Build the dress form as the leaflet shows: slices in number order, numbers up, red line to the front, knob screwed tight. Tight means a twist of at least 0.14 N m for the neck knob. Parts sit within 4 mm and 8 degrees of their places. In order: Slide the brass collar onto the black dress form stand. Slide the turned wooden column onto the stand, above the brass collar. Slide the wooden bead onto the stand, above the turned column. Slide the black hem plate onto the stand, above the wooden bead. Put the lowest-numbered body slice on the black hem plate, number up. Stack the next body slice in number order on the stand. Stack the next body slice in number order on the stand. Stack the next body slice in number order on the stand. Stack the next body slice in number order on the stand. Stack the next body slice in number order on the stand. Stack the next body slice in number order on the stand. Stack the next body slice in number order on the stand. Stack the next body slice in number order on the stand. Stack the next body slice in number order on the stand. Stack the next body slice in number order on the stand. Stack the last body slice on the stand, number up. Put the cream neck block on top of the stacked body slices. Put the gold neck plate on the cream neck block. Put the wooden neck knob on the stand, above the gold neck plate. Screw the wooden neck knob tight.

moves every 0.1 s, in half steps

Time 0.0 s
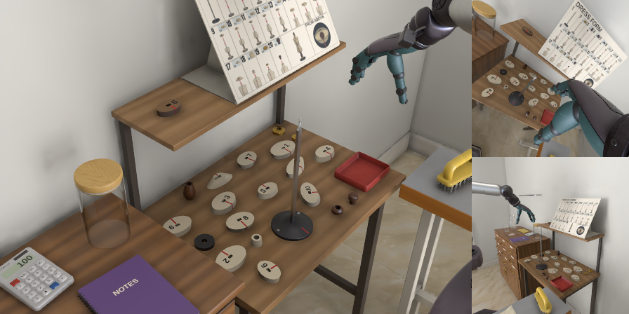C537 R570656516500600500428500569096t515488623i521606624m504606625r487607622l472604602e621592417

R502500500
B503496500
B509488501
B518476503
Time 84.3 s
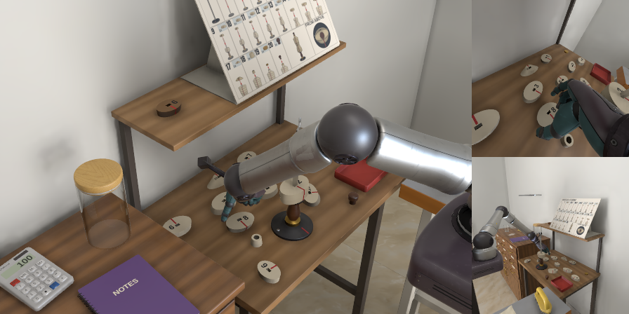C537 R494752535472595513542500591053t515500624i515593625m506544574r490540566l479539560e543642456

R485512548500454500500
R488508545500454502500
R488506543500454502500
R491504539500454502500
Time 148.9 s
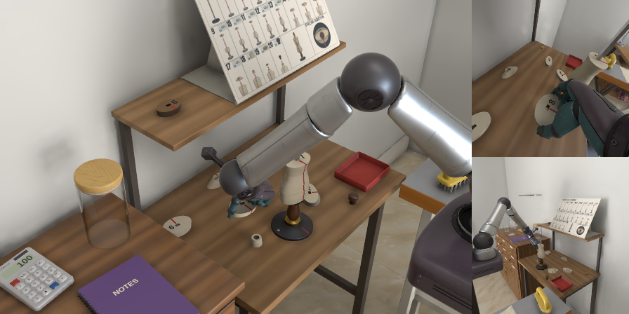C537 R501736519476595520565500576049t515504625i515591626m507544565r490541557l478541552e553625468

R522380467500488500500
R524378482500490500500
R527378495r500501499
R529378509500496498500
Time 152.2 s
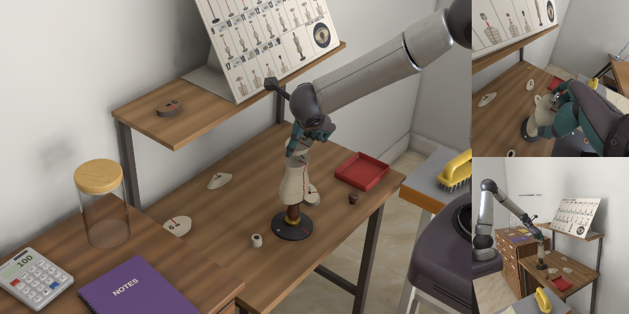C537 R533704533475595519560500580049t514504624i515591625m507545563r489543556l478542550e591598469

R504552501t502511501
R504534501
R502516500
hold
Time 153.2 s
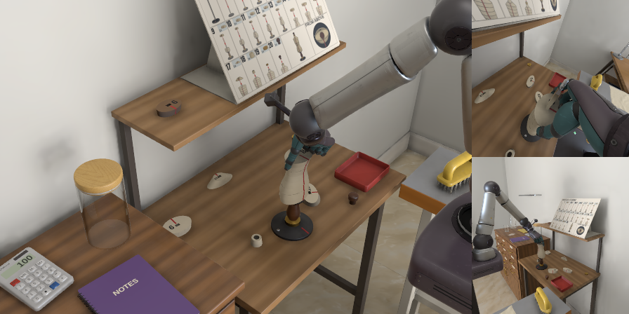C537 R534711532475595519560500580052t515502625i515593625m507545563r489543556l478542550e586600470

R513460498500492500500t500493500i500506500m500499505r500498503l500498504
R517434497500486500500t500495500i500504500m500498507r500499503l500499503
R519414495500480500500m500499508r500498507l501498506
R513392494500470500500m500500506r500500504l501499502
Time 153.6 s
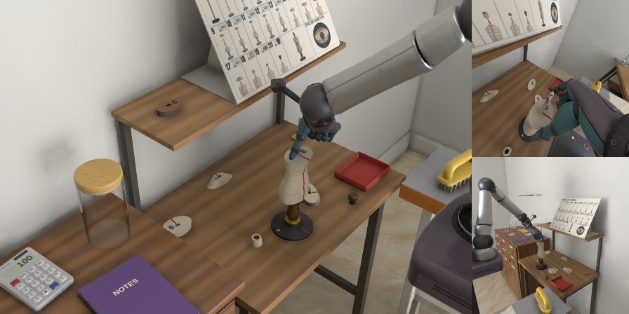C537 R536700532474595516552500585061t515495625i515599625m507543571r490541561l478540555e597596469

R506382491500464500500m500501504r500500503l501498503
R490386488502458500500r500500502l501499503
R477404484502456500500
R460434476500454500500m500500501r500500502
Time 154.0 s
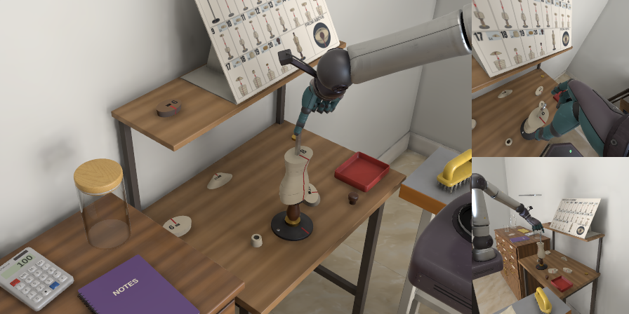C537 R533681529470595509529499596061t515495625i515599625m506544574r490541564l479538558e615592467

R448468470500454500500r500500502l500500501
R437508464500454500500
R430542459500454502500r500499501
R426572458500454502500l500501501
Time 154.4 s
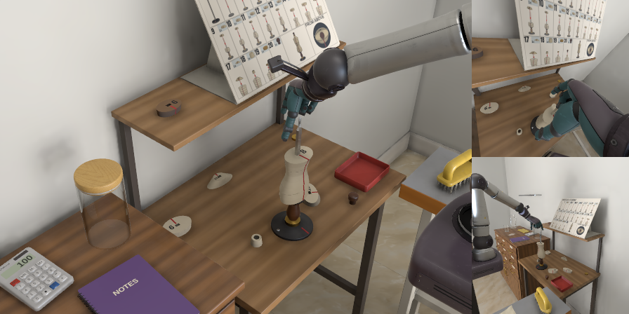C537 R522683522469595501501500600061t515495625i515599625m506544574r490541566l479538559e614593467

R426590462500456502500
R426602468500456500500
R429608477500458500500
R430612485500458502500
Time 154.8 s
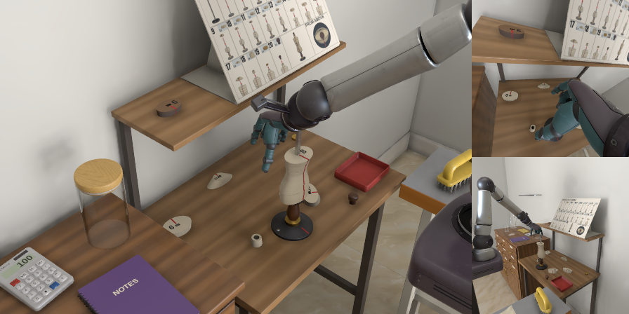C537 R508701517471595493475499597061t515495625i515599625m506544574r490540566l478539560e599595469

R430614495498458502500
R430612504498456502500
R428610513500454502500
R429606520500454502500e369584495
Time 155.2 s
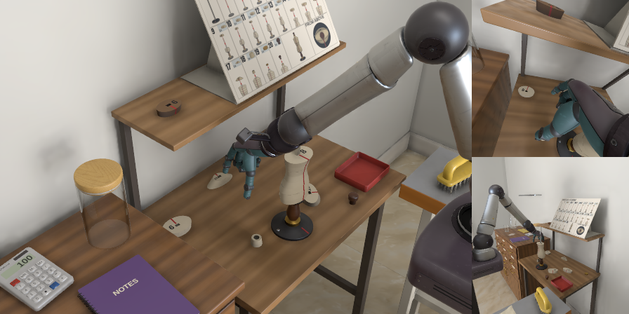C537 R495721518473595485449500586061t515495625i515599625m506544574r490540566l478539560e577605471

R428602526500454500500e377594506
R425598531500454500500e391598529
R420598536500454500500
R414594537500454502500
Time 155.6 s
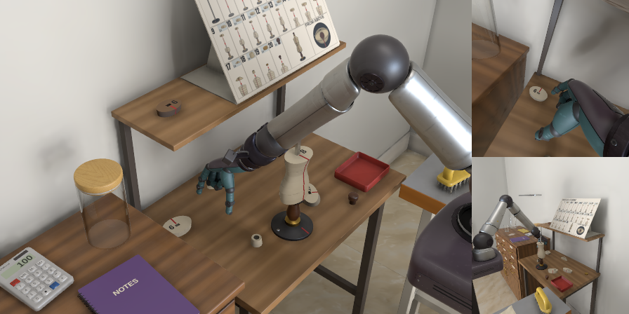C537 R481738523480595478427500568061t515495625i515599625m506544574r490540566l478539560e558621476

R412590537500456502500
R419580534500462502500
R426566529500468502500
R441548522500476502500
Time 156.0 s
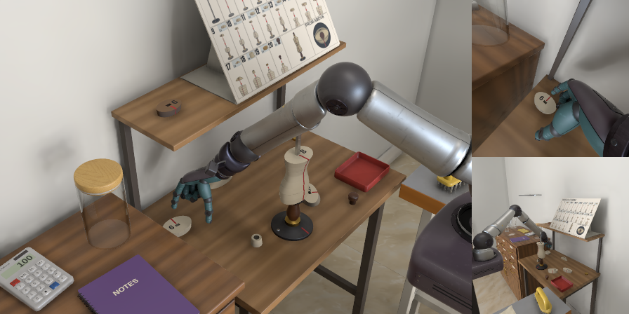C537 R468751528485595473414500551061t515495625i515599625m506544574r490540566l478539560e547640487

R456534516500484502500
R475520512500492502500
R489508506
hold
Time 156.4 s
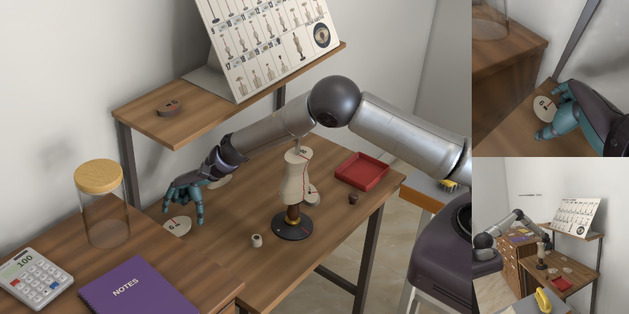C537 R462756530486595472411500545061t515495625i515599625m506544574r490540566l478539560e544648490

hold
hold
R493506505t500504500i500495500
R484516509
R482526511t500504500i500495500
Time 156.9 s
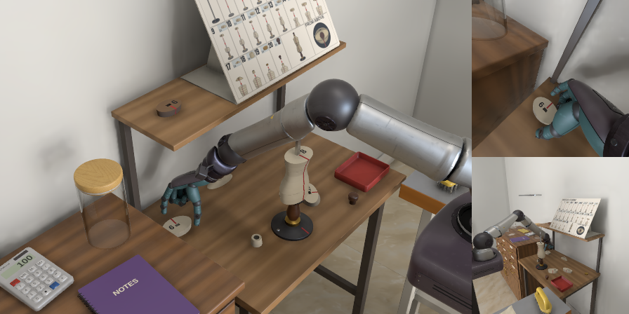C537 R461757531486595472411500545056t515498625i515594625m506544574r490540566l478539560e543650491

R484532507t500504500i500495500
R493534505t500504500
R498532502t500504500
R502526500i500497500
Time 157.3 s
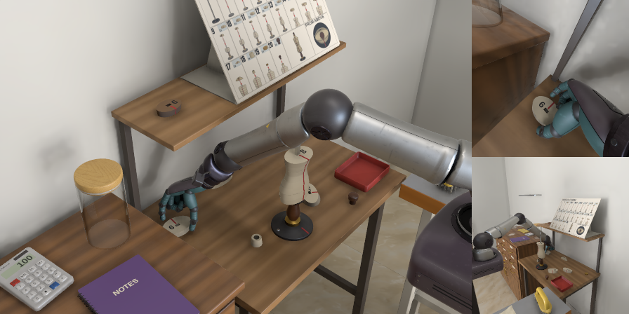C537 R459763532486595472411500545049t515503625i515590625m506544574r490540566l478539560e542656492

R502518500t500510500i500488500m500500498r500500498l501500498
R502510500t500503500i500496500m499500500r501500500l501500500
Rt500499500i500503500r500500501
R504500501i500508500m500500501r500500501l500500501
